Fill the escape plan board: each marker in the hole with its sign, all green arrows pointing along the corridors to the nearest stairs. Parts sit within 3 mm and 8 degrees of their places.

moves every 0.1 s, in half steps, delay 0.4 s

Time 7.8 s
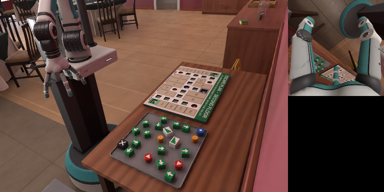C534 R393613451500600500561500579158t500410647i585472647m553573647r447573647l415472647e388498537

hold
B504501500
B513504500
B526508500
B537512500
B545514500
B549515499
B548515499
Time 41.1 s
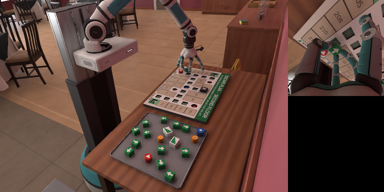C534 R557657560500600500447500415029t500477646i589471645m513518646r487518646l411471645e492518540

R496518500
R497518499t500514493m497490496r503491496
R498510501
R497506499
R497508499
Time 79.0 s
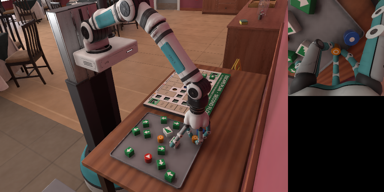C534 R538665408500600500569500428027t500480647i612464629m513518647r486519646l387463629e482536462

R498468501t500509496i494502505m495494497r503496496l506502505
R498488501t500506497i494502505m497496498l507502506
Ri494502505l506502505
Ri494502505r503496498l506502505
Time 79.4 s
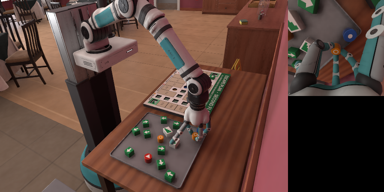C534 R538659408500600500569499428025t500481647i612464630m512517646r487517647l387463629e481533463

R499496503t500507497i494502504m496494497l506502505
R504492519t500509496i494502504m495493496r504494497l506502504
R513488541i494502504l503501502
R524488567i493502504r505494497l502501501
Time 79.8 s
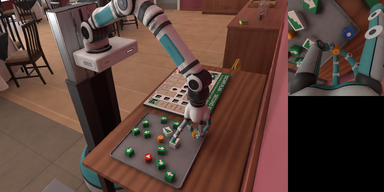C534 R538657408500600500569500428024t500482646i605466636m512517647r487517646l395466636e481531464

R533492590t500509495i493502504l504501502
R540494609i494502503m495492495r505493496
R544496619i495502502l505502503
R544498623l505502503
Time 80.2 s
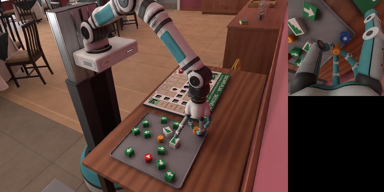C534 R541655414500600500569500428024t500482646i598468641m512517646r487517646l401467640e481528466

R544498623t500510495m494492496r506493496
R544498623t500511494
R546498622m494491495r506492495
R546498622
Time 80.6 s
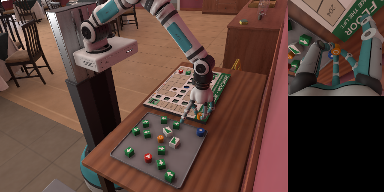C534 R550655438500600499569499428023t500482646i590471644m512516646r487517646l405469643e486523477

R545498620t500512494m493490494r506491495
R545498620
R546498622
R544498623
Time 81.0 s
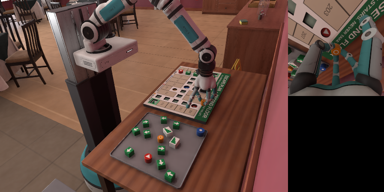C534 R559655461500600499569499428023t500482646i589471645m512516646r488517646l408470644e492521490

R543498621
R545498620
R544498619
R537502604
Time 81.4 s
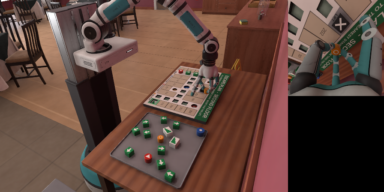C534 R571655491500600499569499428023t500482646i589471645m512516646r488517646l408470644e497522504

R529504583502502499500
R520508556
R511512533
R504508514
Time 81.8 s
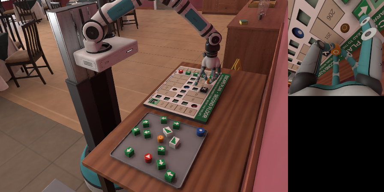C534 R581655517500600499569500428023t500482646i589471645m512516646r488517646l408470644e501527517

hold
R497496499
hold
hold
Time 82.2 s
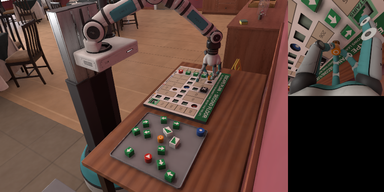C534 R585657528500600500568500427023t500482646i589471645m512516646r488517646l408470644e504532524

hold
hold
R496496498
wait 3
R496512500
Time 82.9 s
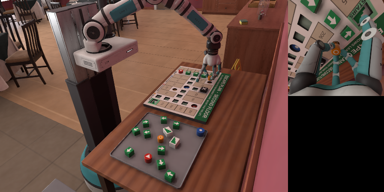C534 R585658528500600500569500427023t500482646i589471645m512516646r488517646l408470644e504533524

R496522500
R497522499
R499516498
R497516499
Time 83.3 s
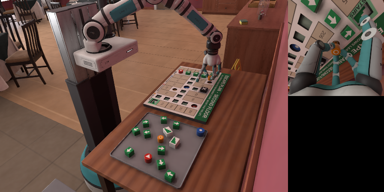C534 R585658528500600500569500427023t500482646i589471645m512516646r488517646l408470644e504532524

R498514501
hold
R497500499
hold
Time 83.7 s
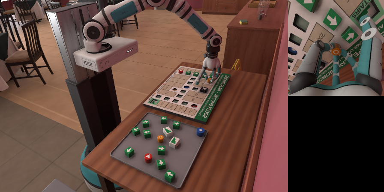C534 R585663528500600500569500427023t500482646i589471645m512516646r488517646l408470644e505536524

hold
R497500499t500509496m495493496r505494497
Rt500503499m498497499r502498499
Rt500499500m500501500r500501500
hold
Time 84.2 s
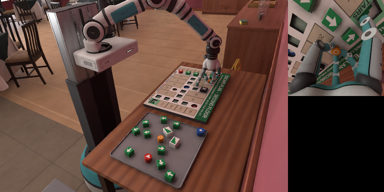C534 R585664528500600500569500427024t500482646i589471645m512516646r487517646l408470644e506537524

Rm501501500r499501500
R497496502t500499500
R497482502t500497500i502499499m502502500r498502500l499500499
R496468498t500491500i509497496m504505500r496505500l492497495
R489464481t500490500i513496493m504506500r495507500l487496492
R477468462500498500500t500493500i513496492r497505501l487496492
R464478437i512496491m502503500r499502501l488496491
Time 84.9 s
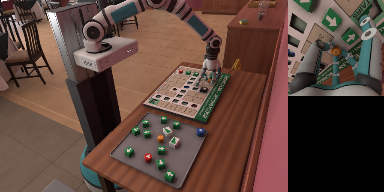C534 R585664528500600500569500427027t500480647i589471645m513518647r486519646l408470644e506537524

R452486417500496500500i511496492l492497493
R442492400500494500500i508497493
R437496391l496499496
R435498388500496500500
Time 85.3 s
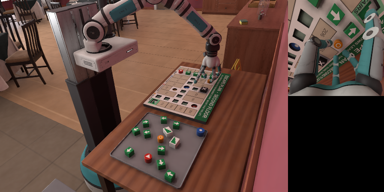C534 R583658524500600500569500428043t500470647i601467639m517523647r482525646l397467638e503531522

R433498386500494500500
R433498386498494501500
R433498386498496501500i501500500
R436498387498496501500
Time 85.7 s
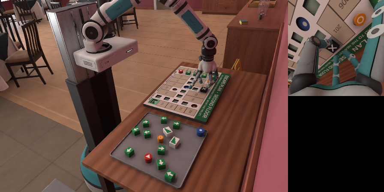C534 R572657504500600500571500430045t500470647i611464630m518524647r482525647l392465633e498523511

R433498386498494501500
R433498386498494501500
R435496388500496500500
R435496388500496500500
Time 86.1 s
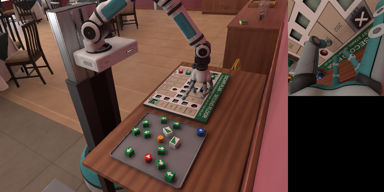C534 R558657479501600500574500433045t500470647i613463629m518524647r482525647l392465633e492518499

R433498386498494501500
R435500385498494501500
R436498387498496501500
R435498388498496501500
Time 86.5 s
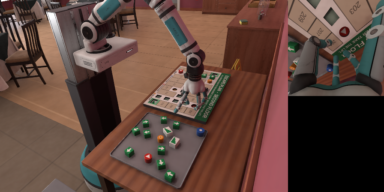C534 R544657455500600501576500436045t500470647i613463629m518524647r482525647l392465633e485516486

R436500389500494500500
R444504403
R455508422498498501500
R469514449498498501500
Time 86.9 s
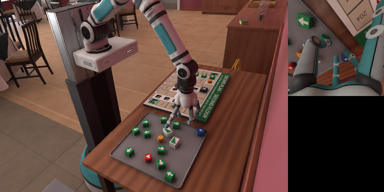C534 R532657433500600500579500438045t500470647i613463629m518524647r482525647l392465633e478517473

R482518471
R491512489
hold
R498498501
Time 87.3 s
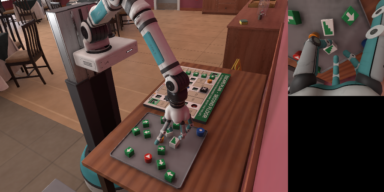C534 R518658409500600501581500441045t500470647i613463629m518524647r482525647l392465633e472522462

hold
hold
hold
hold
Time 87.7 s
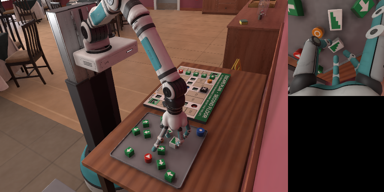C534 R516661405500600500581500442045t500470647i613464629m518524647r482525647l392465633e471524460

R499500503
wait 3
R498510501t500504500m498497500r502496500l496498496
R500522500t500505500m497496500r503495500
R500522500t500505500m497496500r503495500
R498512501t500505500m497496500r504495500
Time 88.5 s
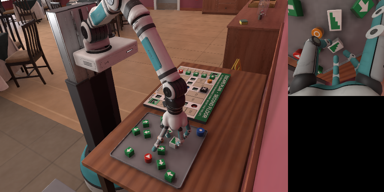C534 R516661405500600500581500442045t500470647i613464629m518524647r482525647l392465633e471525460

Rt500505500m497496500r504495500
Rt500501500m497496500r501499500
R498490501t500503499m499498499r502497498
R498476501t500506496i498501502m497496497r504494496l499500499
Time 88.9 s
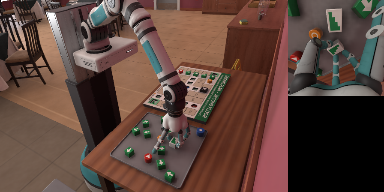C534 R516665405500600500581500442036t500474647i613464629m515521647r485521647l390464632e472527459

R500460500t500510495i494502505m496494496r505492496l503501503
R498454501r504493496l506502505
R498468501i494502505m497494497l506502505
Ri494502505l506502504
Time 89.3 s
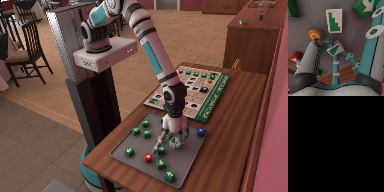C534 R516665405500600500581500442031t500476647i613463629m514519647r486519648l390464632e472527459

Ri494502505r503493497l504502503
Ri494502504l504502503
R499496503t500511495i494502504m496493496r504492496l505502503
R506490517t500513493i494502504m495491495r505490495
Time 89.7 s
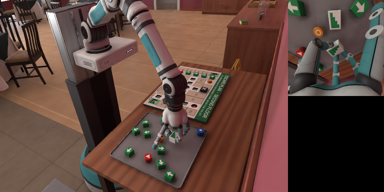C534 R516657405500600500581500442029t500477646i607466634m513519646r487518646l395466636e470522461

R518486538t500514493i494502504
R533488562500498500500l504501502
R545492583i498500501m496490496l504501502
R555496600500498500500
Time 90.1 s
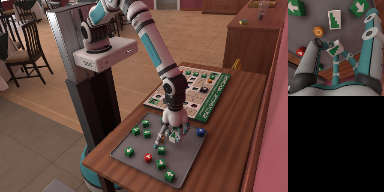C534 R516657405500600500581500442029t500477646i600468640m513519646r487518646l401468640e470522461

R561496608r505489495l504501502
R563498612500498500500i499500500m496490495
R563498612
R561498613502498499500i498501501l502501501
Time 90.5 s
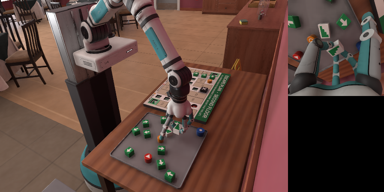C534 R521655415500600500582500442029t500477646i594470643m512518646r487518646l405469643e474518468

R561498613t500513494i497501501r504489495
R563498612502498499500
R563498612502496499500
R560498611t500514493i499501501
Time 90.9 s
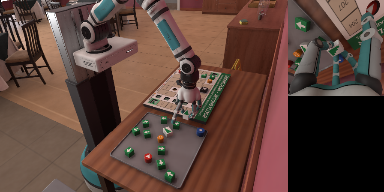C534 R537655441499600499582500443028t500477646i593470643m513518646r487518647l410470645e481516480

R560498611
R562498610502498499500
R561498613
R561498613502498499500
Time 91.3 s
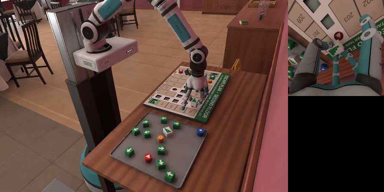C534 R551655466499600500583500445028t500477647i590471645m513518646r487517646l411471645e489516492

R562496610m497490495
R562498610499498498500
R560498611499496498500
R560498611
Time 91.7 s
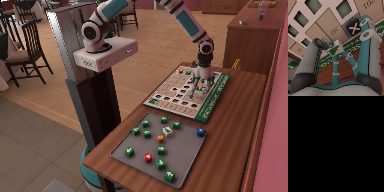C534 R565655490499600500584501446028t500477646i590471645m513518646r487517646l411471645e495519504

R562498610502498499500
R563498612
R559498609502498499500
R551500596m498490496r503489495
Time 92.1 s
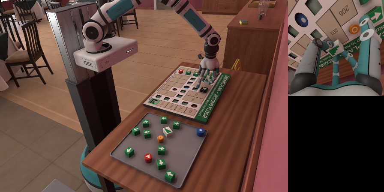C534 R577655511499600499585500447028t500477646i589471645m513518646r487517646l411471645e501526517

R541504576
R528508551
R515512528502498499500
R504508511
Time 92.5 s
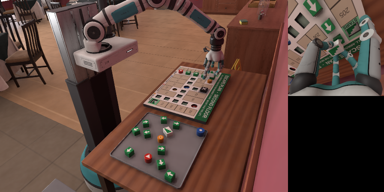C534 R593655538499600500586501448028t500477646i589471645m513518646r487517646l411471645e506539529

hold
hold
hold
R497496499499500498500
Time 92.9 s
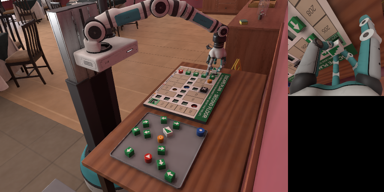C534 R600657551499600500586501449028t500477647i589471645m513518646r487517646l411471645e509551534

hold
R496502500
R495514499
R496518498
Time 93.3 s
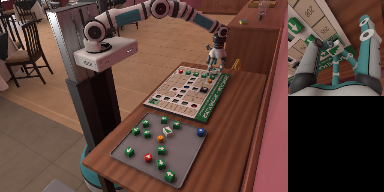C534 R600658551499600500586501449028t500477647i589471645m513518646r487517646l411471645e509552535

R497512499r502489495
R497508499
R498506501
R497508499
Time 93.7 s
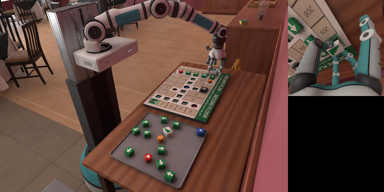C534 R600659551500600500586500449028t500477647i589471645m513518646r487517646l411471645e509552535

R497512499
R496514500
R497508499
hold
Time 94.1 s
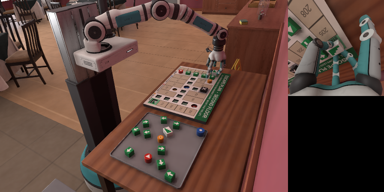C534 R600662551500600500586500449028t500477647i589471645m513518646r487517646l411471645e510555535

hold
R498500501t500507497m499495498r501494498
Rt500499500m500499500r500499500
Rm501500500r500501500
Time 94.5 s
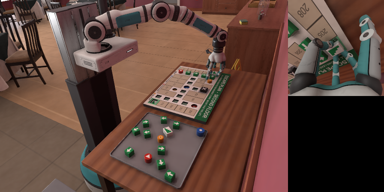C534 R600664551500600500586500449028t500477646i589471645m513518646r487517646l411471645e510557535

Rm501501500r500501500
Rt500500499r499501500
R498496501t500499500m501501500
R497482499t500495500i502499499m504504500r496504500l498499499
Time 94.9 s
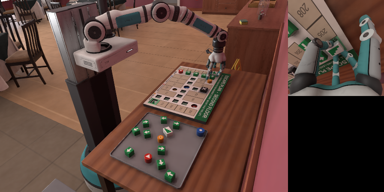C534 R601664551500600500586500449030t500475647i589471645m513518646r487518647l411471645e510557535

R495466496t500491500i512496493m506507500r494508500l488496493
R489462481500498500500t500494500i513495492r496507500l485495491
R482470462500494500500t500498500i513496492m503504500r498504500l486495491
R471480433500488500500i512496491l488496491
R461486412500484500500i510497492l491497493
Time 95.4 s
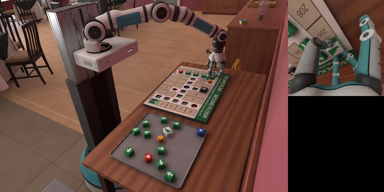C534 R601664551500600500586500449033t500474647i589471645m514520646r486519647l411471645e510556535

R454492392500482500500i505498496l494498494
R450494383500482500500i504499496
R447498378500480500500l498499498
R447498378498480501500i502499498
